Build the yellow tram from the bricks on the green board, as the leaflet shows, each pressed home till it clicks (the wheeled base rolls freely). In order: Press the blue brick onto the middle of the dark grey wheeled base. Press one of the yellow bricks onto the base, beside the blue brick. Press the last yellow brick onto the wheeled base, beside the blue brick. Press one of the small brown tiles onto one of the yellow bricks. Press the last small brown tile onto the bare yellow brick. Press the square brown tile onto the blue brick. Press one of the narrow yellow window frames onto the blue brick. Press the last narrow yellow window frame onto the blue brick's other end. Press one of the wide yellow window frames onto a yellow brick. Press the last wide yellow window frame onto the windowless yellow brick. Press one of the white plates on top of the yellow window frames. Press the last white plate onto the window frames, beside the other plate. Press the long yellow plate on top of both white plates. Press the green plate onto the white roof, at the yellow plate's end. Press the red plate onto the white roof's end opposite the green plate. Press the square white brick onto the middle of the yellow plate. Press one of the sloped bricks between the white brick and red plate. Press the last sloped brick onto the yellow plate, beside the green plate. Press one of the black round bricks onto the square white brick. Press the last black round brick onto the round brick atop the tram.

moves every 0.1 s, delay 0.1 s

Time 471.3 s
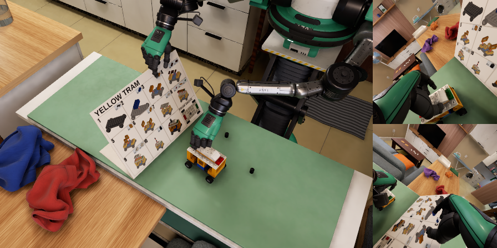C552 R476669445500600500447500415023t515520624i515573626m507544574r490540566l479539560e496661540 L510714404499600501563500578023t515480624i515427626m506456574r490461564l478460559e612658419

L506479499t500497500i500504500l501501501
L520479496t500495500i500506500
L534482493500501499500
L546489490t500493499i500508498l500500499
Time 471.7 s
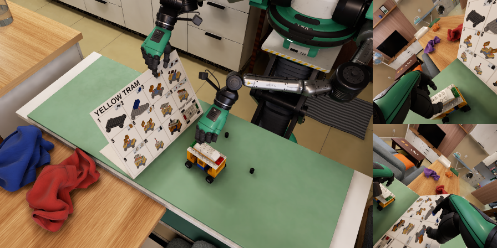C552 R476669445500600500447500415023t515520624i515573626m507544574r490540566l479539560e496662540 L517706403499600501563500577017t515476624i516431626m506456574r490460566l479461560e620655413

L551497489t500499500i500501500l500500499
L551508489500501499500e550502480
L549516489
L544525490i499499500
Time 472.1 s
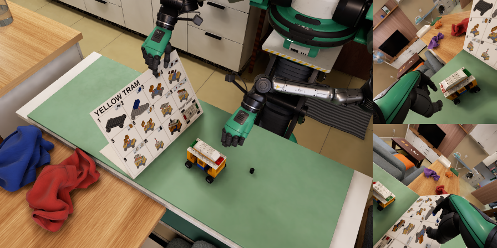C552 R476669445500600500447500415023t515520624i515573626m507544574r490540566l479539560e496662540 L539708398499600501564500577015t515474624i516433626m506456574r490460566l479461559e641656404

L539534492
L533540493500501499500
L529543494
L523542495e519513504
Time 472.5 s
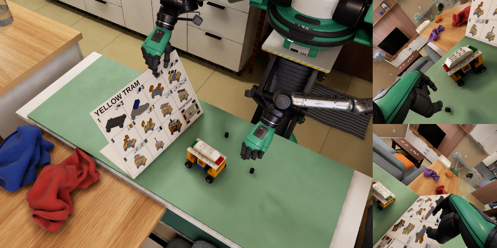C552 R476669445500600500447500415023t515520624i515573626m507544574r490540566l479539560e496662540 L554724395500600501565499576015t515475624i515432626m506456574r490460566l479461559e655663404

L517538496499500500500e512510504
L510529497e506508503
L505520499
L501511500
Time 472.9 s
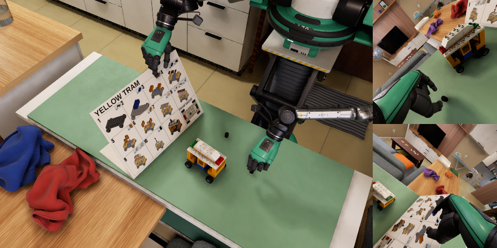C552 R476669445500600500447500415023t515520624i515573626m507544574r490540566l479539560e496662540 L559738394500600500565500576015t515475624i515432626m506456574r490460566l479461559e658667405

hold
hold
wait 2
L500504501
L500509502
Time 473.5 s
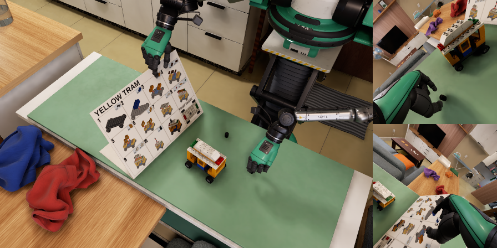C552 R476669445500600500447500415023t515520624i515573626m507544574r490540566l479539560e496662540 L559739394500600500565500576015t515475624i515432626m506456574r490460566l479461559e658668406

L501511502
L500511501
L500510500
L500507500
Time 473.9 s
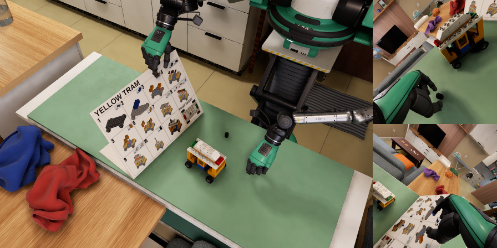C552 R476669445500600500447500415023t515520624i515573626m507544574r490540566l479539560e496662540 L559744394500600500565500576015t515475624i515432626m506456574r490460566l479461559e657670407

hold
L501501500
Lt500497500i500503500
Lt500495500i500506500
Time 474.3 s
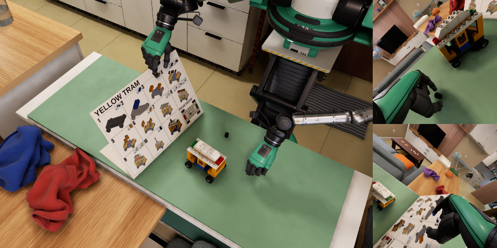C552 R476669445500600500447500415023t515520624i515573626m507544574r490540566l479539560e496662540 L559745394500600500565500576015t515474624i515433626m506456574r490460566l479461559e657670407

L500501500t500495500
Lt500495500i501506500
Lt500496500i501506500
Lt500496500i501506500
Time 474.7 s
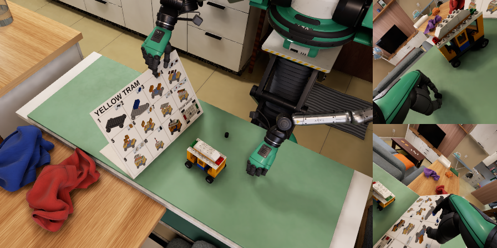C552 R476669445500600500447500415023t515520624i515573626m507544574r490540566l479539560e496662540 L559745394500600500565500576006t515468624i516439626m506456574r490460566l479461559e657670407

Lt500499500i500502500
Lt501494498i501507497m500500499r500500499
Lt501489496i502512495m500500497r500500497l500499498
Lt501485495i502514494l501500497
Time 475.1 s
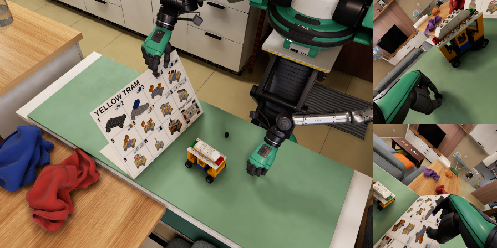C552 R476669445500600500447500415023t515520624i515573626m507544574r490540566l479539560e496662540 L559745394500600500565500576004t515468624i516442625m506456573r490460565l479461559e657670407

Li502513495m500500497r500500497l501499497
Lm500500497r500500497l501499498
Lm500500497r500500497l500500498
Lm500500497r500500497l500500498
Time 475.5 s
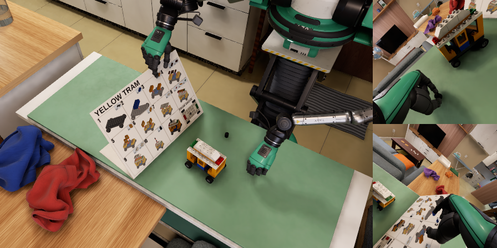C552 R476669445500600500447500415023t515520624i515573626m507544574r490540566l479539560e496662540 L559745394500600500565500576003t515467624i516442625m506456569r490460561l479460555e657670407

L500499500
L500497500m500500497r500499497l500499498
L500495500
L500493500
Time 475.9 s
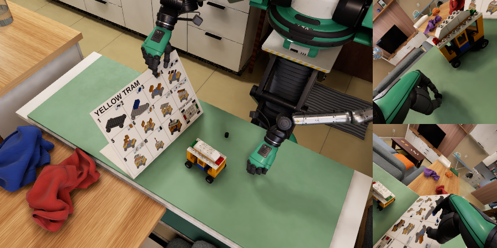C552 R476669445500600500447500415023t515520624i515573626m507544574r490540566l479539560e496662540 L559744394500600500565500576003t515467624i516442625m507456566r490459558l479459553e657670407

L500490500t502486496m500500497r500499498l500499498
L500489500
L500490500
L500494500m500499499r499498499
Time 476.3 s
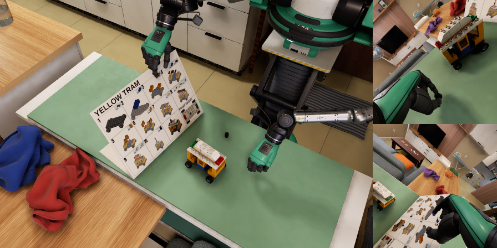C552 R476669445500600500447500415023t515520624i515573626m507544574r490540566l479539560e496662540 L559740394500600500565500576003t515467624i516442625m507456564r490459556l478458551e658669406

hold
hold
L498489501e499493497
L496478501e498489495
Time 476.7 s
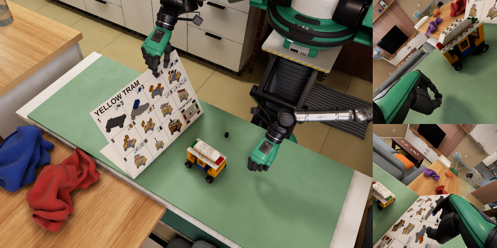C552 R476669445500600500447500415023t515520624i515573626m507544574r490540566l479539560e496662540 L559738394500600500565500576004t515467624i516442625m507455563r490457556l478458551e658667406

L490466501e494486495
L485459502e489486495
L479453503501499500500e484484495
L475454503e479484496
